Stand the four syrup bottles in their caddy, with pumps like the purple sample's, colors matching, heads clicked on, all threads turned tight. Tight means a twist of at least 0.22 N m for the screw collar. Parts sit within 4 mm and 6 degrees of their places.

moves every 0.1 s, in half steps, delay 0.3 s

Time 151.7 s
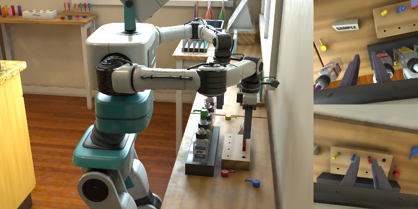C524 R579690605500600499479499402032e536614544 L561683651500600500475500403032e543619724

R500502500 L500502500
hold
hold
hold
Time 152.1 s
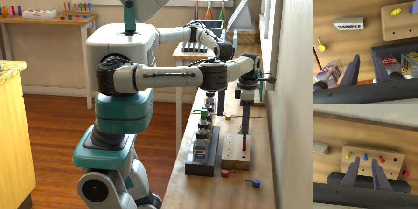C524 R579690612500600500479500402032e538613550 L562690654499600500479500402032e541621726

L500498497
hold
hold
hold
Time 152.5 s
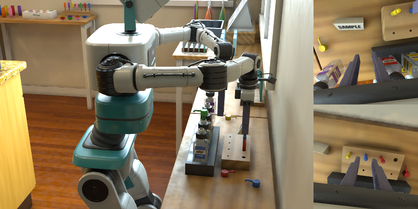C524 R579690612500600500479500402032e538613550 L562690654500600500479500402032e541621726

R500510500
R500522500
R500534500
R500536500
R500528500
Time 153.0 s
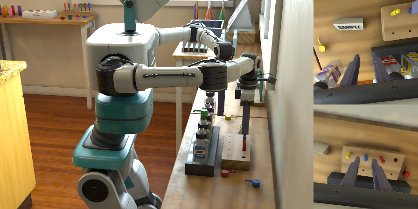C524 R579690612500600500479500402032e538614550 L562690653500600500479500402032e541621725

R502514499
R502506499
R500502500
hold
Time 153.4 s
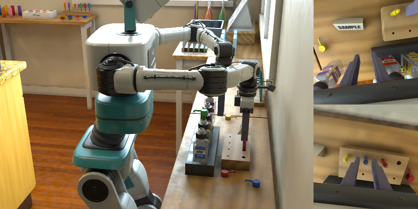C524 R579698612500600500479500402032e538617551 L562690653500600500479500402032e541621725

R500500500500500500476
hold
hold
hold
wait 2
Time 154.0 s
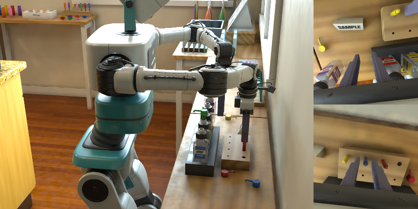C524 R579698612500600500479500402032e538618551 L562690653500600500479500402032e541621725

hold
R500498500500500500496
hold
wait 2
R500480500
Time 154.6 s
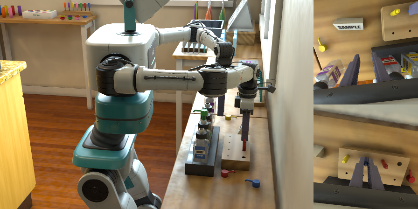C524 R579698612500600500479500402011e538618551 L562690653500600500479500402032e541621725

R499456498
R496424491
R487402477 L502500499
R472400453 L512498489
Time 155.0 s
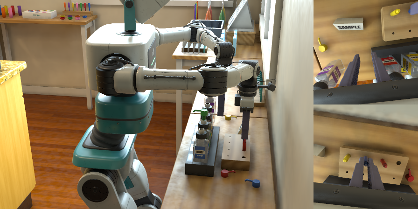C524 R579695612500600500479500402011e538617551 L562690653500600500479500402032e541621725

R455412434 L525498471
R437430420 L543500445
R420444418 L555500421
R406452428 L555500403
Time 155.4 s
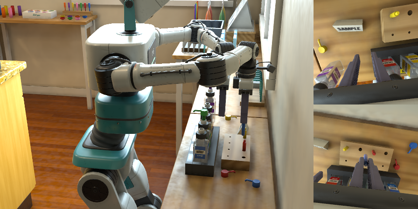C524 R575675605501600500479500402011e535607543 L564690652500600500479500402032e542621724

R395456441 L547500394
R387456457 L533500387
R391460472e454474452 L517500384e520494387
R415470484 L503500385
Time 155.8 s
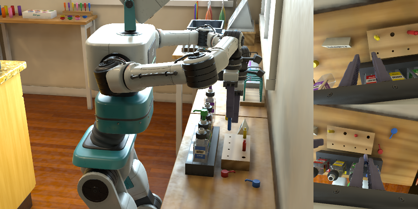C524 R557663589501600500479501402011e525600523 L575690634499600500479500402032e550622708

R445480494 L493500395
R473492501 L490502420
R491498502 L491502449
L495500476
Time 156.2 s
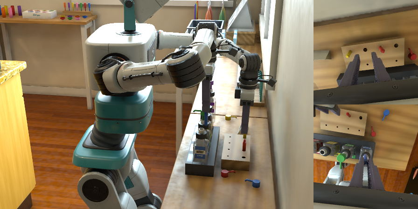C524 R536655583501600500479500402011e515595512 L578690609499600501479500402032e555622682

L497500492499500498500
hold
hold
hold
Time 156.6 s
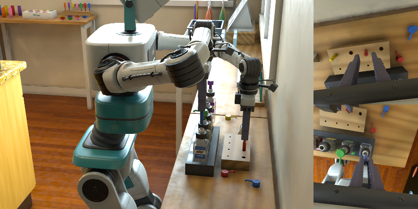C524 R534654583500600500479500402011e514594511 L576690599500600501479500402032e554622671

hold
R500510500 L502510499
R500520500 L502522499
R499530498 L502534499
R499536498 L502536499
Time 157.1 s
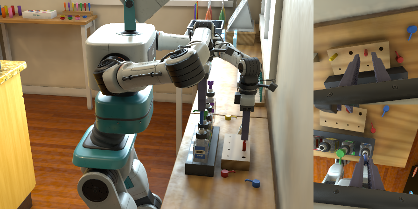C524 R534654583500600500479500402011e514594511 L576690599500600500479500402032e554622671

R500542500 L500528500
R500548500 L500516500500500500475
R499556498
R499556498
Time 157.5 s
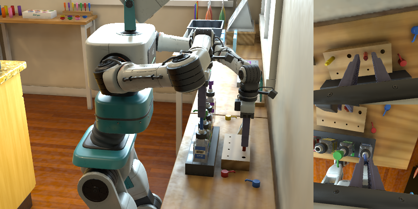C524 R534661583500600500479500402011e515597511 L576697599500600500479500402032e553626670

R499544498e503512500
R499530498e502508499
hold
L502500499500500500496
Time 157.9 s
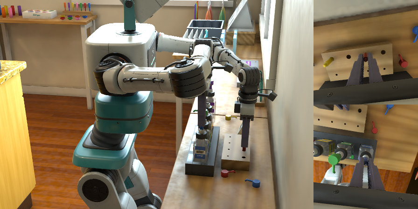C524 R534670583501600500479500402011e516602510 L576698599500600500479500402011e553627670

hold
hold
R499506498501500502515 L500482500
R499502498 L500458500
R499500498 L498428504e504454509
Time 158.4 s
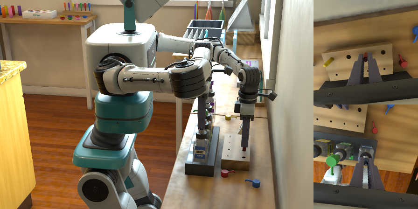C524 R534671583501600500479500402011e516602510 L576698599500600500479500402011e553627670

L491406512
L477404533
R503498500500502500520 L461416555
R515500496 L447432575
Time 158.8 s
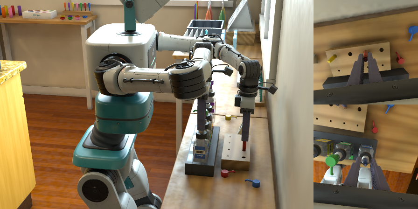C524 R534672583500600500479500402026e516603510 L576689599500600500479500402011e554622671

R534506492498504501500 L436442588
R564536484498508501500 L431446595
R590564480499510498500e516530508 L431448595e483476590
R603576470499512498500e516534511 L433450591e475456587
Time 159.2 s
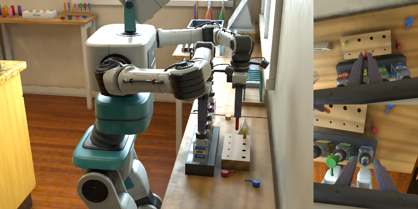C524 R535671583500600501478501402046e516603510 L570672608501600500479500402011e554613684

R605574463500514497500e517536512 L437456583e469456581
R602574456500518497500e514538512 L451470565e473472561
R597572446500520497500e514538512 L469482541
R582572433499524498500e505536504 L484492519
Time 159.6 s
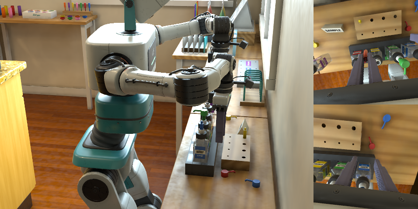C524 R553682578499600500471499404046e519609512 L554659630501600499479500402011e551606704

R563568424500526497500e498532497
R536552432500520497500
R516534448499514498500
R505518474499508498500
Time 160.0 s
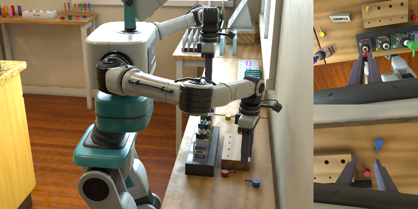C524 R573698567499600500457499410046e522617514 L546654640500600500479500402011e546602714

hold
hold
hold
R500514500 L500510500
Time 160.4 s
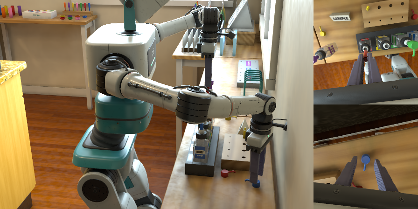C524 R578707556499600500447500415046e520621512 L546654640500600500479500402011e546602714

R500528500 L501520502
R500530500 L503528500
R500522500500500500470 L500536500
R500512500 L498544501
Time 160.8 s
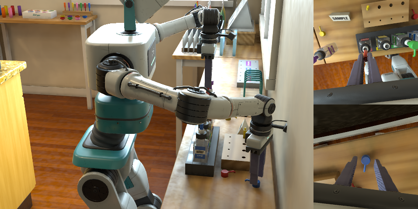C524 R578709556500600500447500415046e520622512 L546655640500600500479500402011e546603714

L500548500
L500554500
L500554500500500500500
L500540500
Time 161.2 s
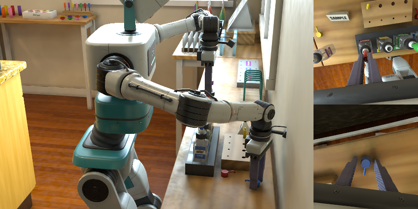C524 R578712555500600500447500415046e520624513 L546662640500600500479500402011e547607714

L500528503
hold
hold
L500508500
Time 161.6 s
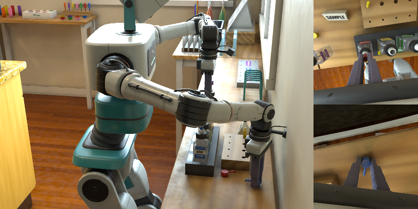C524 R578713555500600500447500415025e520624513 L547670640501600500479500402011e547611715

hold
R500498500 L500508500500500500515
R494484505 L500504500
R484466512500496500500 L500500500
R465440524500492500500 L500498500
R447420533500488500500
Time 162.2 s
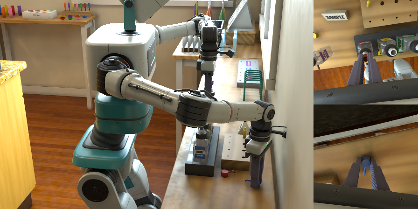C524 R578712555500600500447500415025e520624513 L547671640501600500479500402011e547612715

R436406538500486500500
R433402541501486502500 L500498500
R431402542500484503500e488448494 L500488500
R431402545500484503500 L500472500e499482498
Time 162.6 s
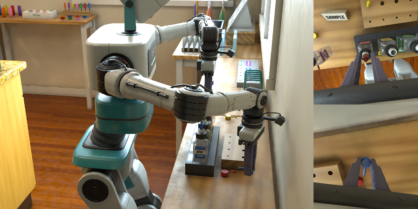C524 R573703559501600500450500413025e517618509 L547671640500600500479500402026e547612715

R429404546500484503500 L506448498e500468493
R427408546501484502500 L517436492501500502506e502464486
R423422548501482502500 L535464483e507484480
R423438548500482503500 L555504476500500500500e511502474
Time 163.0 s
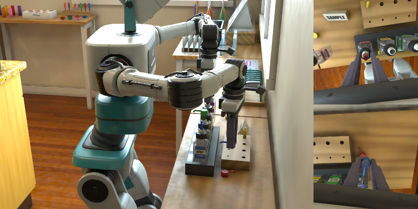C524 R556679569501600500462500407025e514607507 L547668640501600500479500402026e547610715

R437458540500486503500 L568544471
R458476527500490503500 L573570467
R480490513 L576582465
R494498505 L576582465
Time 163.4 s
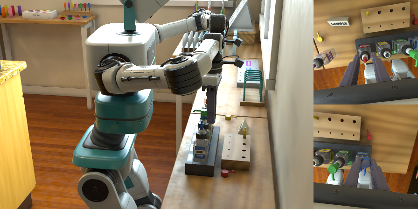C524 R542663578501600500473500404025e514598509 L552660638500600500479500402032e548606711

L573580467
L568574471
L551556479
L534536485e503512480
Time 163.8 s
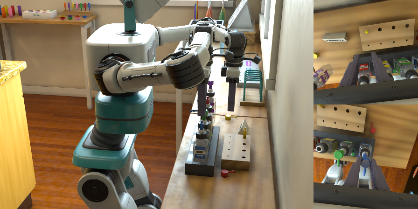C524 R534658583500600499479499402025e514595511 L570677630499600500479500402032e552615702

L517518492e501502492
hold
hold
hold
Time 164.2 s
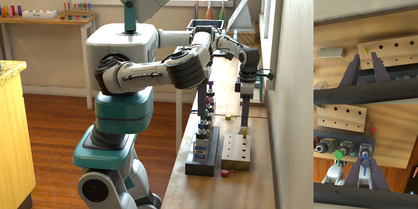C524 R534658583500600500479500402025e515595511 L581688625499600500479500402032e554620694

R501514502 L499510498
R501528502500502500500 L499522498
R500536500 L500534500
R500536500502502499500 L501538502
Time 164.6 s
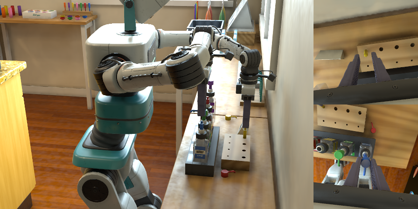C524 R534658583500600500479500402025e514596511 L582690625500600500479500402032e554620694

R500532500 L500528500
R500528500 L500514500500500500476
R499530498 L500508500
R499530498
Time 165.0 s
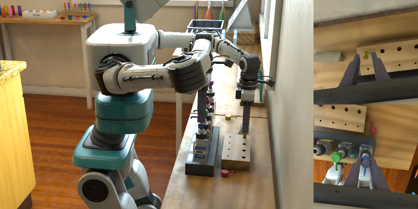C524 R534665583500600500477500403025e515599511 L582696625500600500479500402032e554624694

R499524498
hold
hold
L502500499500500500496
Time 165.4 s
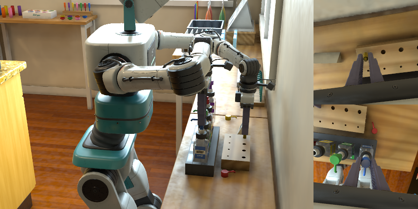C524 R534667584501600500477501403025e516600510 L582698625500600500479500402011e553625694

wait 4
L504502499
hold
hold
hold
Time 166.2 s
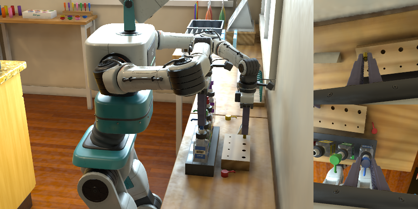C524 R535667584502600500477501403025e516600510 L582698625500600500479500402011e553625694

R497512500500500503515 L503482500
R497502500 L502458499
R497500500 L492428499
R499498498e500500500 L475406497e499448508
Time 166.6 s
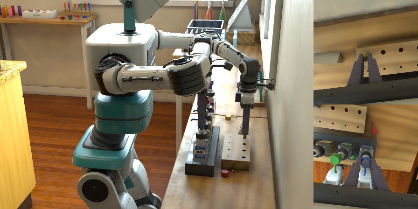C524 R535667584502600500477501403025e516600510 L582698625500600500479500402011e553625694

Re499498498 L446402495
L421408495
R500492500 L404416492
R502482499500498500506 L397422490
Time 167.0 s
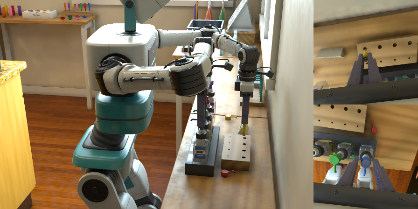C524 R534667583500600500477500403040e516600510 L580684624501600500479500402011e554618695

R514460492500490500500 L397430490
R528448484500478500500 L401438492e495456486
R546482475500466500500 L422456494
R555532471500460500500 L448476494
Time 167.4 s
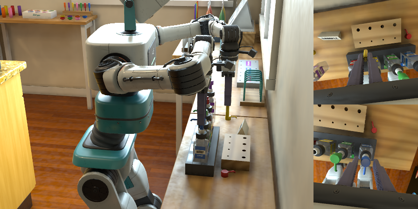C524 R534666583500600500477500403040e515599510 L563667623501600500479500402011e553608697

R551580471500464500500e503542490 L475492497
R540608477500470500500
R531620481499476498500
R528622484499478498500
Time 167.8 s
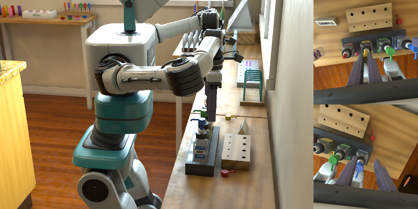C524 R542660579500600500496500400046e515601509 L544655621501600500479500402011e552601695

R525620486499482498500
R522612489500486497500
R514584495500490497500e505534506 L500500500
R506554498e504518505
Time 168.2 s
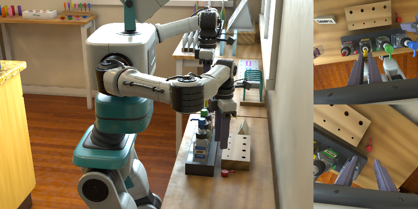C524 R551687574499600500520500402046e516613508 L543654621500600500479500402011e552601695

R502524499
R500508500
hold
hold
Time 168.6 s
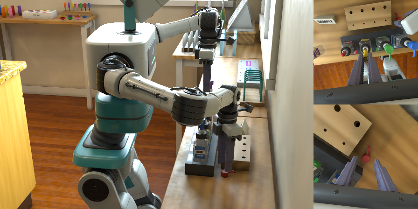C524 R554706572500600500528500404046e517621509 L543654621500600500479500402011e552601695

hold
hold
hold
L497500500
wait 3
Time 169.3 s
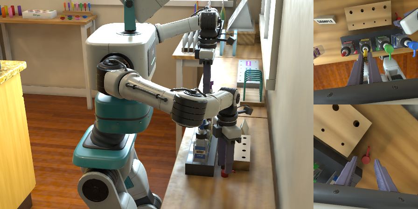C524 R554707572500600500527500404046e517622509 L543654621500600500479500402011e552601695

R500514500 L500508500
R500528500 L500520500
R500530500 L501530502
R502522499500498500470 L501536502
R500512500 L498542501
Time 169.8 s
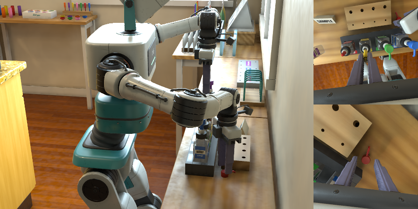C524 R554708572500600500527500404046e517622509 L542655621500600500479500402011e552601694

L500548500
L500554500
L500554500
L501540502
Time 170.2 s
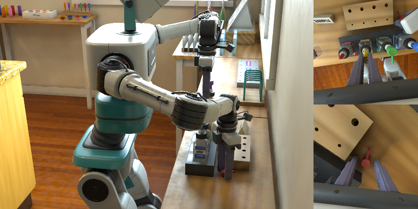C524 R554712572500600500528500404046e517625510 L542662621500600500479500402011e553605695

L501526502
hold
hold
hold
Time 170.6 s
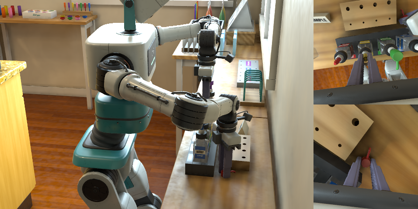C524 R554712572500600500528500404025e517625510 L542670621500600500479500402011e553610695

hold
R503500500
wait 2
R502500499
hold
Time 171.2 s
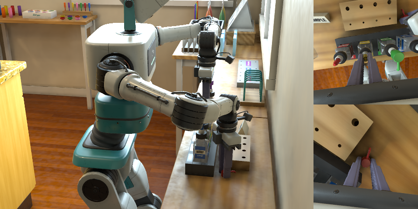C524 R554712572500600500528500404025e517625510 L542671621500600500479500402011e553610696

hold
L500504500500500500515
L500500500
hold
R500498500500502500500
R502482503500514500500
R508460507500530500500 L503500500500500500520
R516440515501556502500 L517500500500498500500
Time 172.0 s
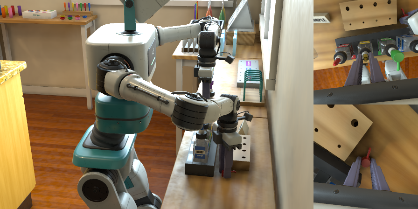C524 R555712572500600500528500404025e517625510 L542671621500600500479500402025e553610695

R521428524501582502500 L538504501
R521432531500600500500 L570520510500496500500e498508517
R519440538500608500500e524468532 L594540524500496500500e496520528
R515444546500610500500 L594548552500496500500e491526544
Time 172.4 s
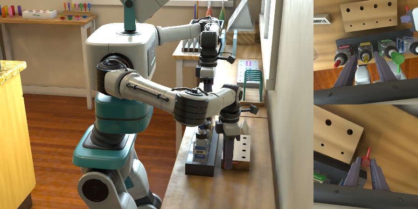C524 R556704574500600500504500400025e518622510 L544671621500600500479500402046e553610696

R510446553500610500500 L585550579500494500500e482526569
R503446560500610500500 L566550598499494498500e474526582
R500446566500612500500 L549550608499496498500e465524589
R493446573500612500500 L537550615500496497500e458518587
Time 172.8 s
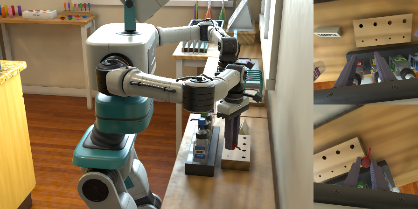C524 R561689583500600500425500434025e524615517 L564680629499600500483500402046e552614701

R486448578500610500500 L527552618502496499500
R483444583502610499500 L519550618
R478446590502610499500 L513550620500498500500
R471450597500612500500 L508548620
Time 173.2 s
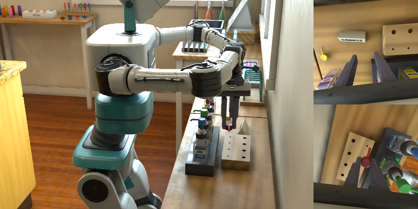C524 R560678596500600499400500501025e530609528 L573690650500600500486500401046e545619720

R467454605500612500500 L507546615502496499500
R464458608502608499500e504452595 L503536590
R462466602502598499500 L502524559
R469476579503576500500 L500512530
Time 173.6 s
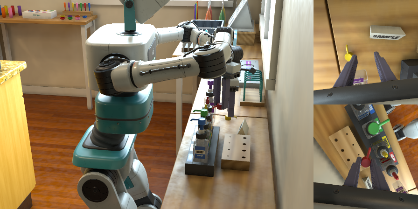C524 R555667616500600499434500575025e534601544 L577701677500600499487499401046e532624737

R480486553503550500500
R491494524501524502500
R498498507500508500500
hold
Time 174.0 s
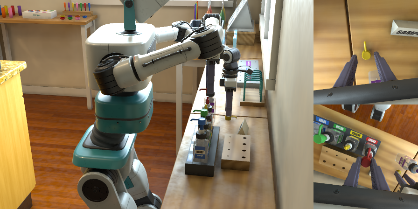C524 R547659639500600500503500600025e534592563 L577707691500600500489500401046e525624743

hold
R502514499500498500500 L500514497
R503528500 L500528497
R503536500500498500500 L499530498
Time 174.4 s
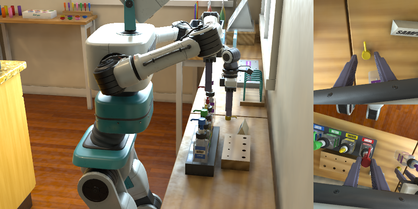C524 R547658640500600500510500600025e534591567 L577706691500600500489500401046e525624743

R501536502 L500524500500500500470
R500534500
R500530500 L500504500
R502528499
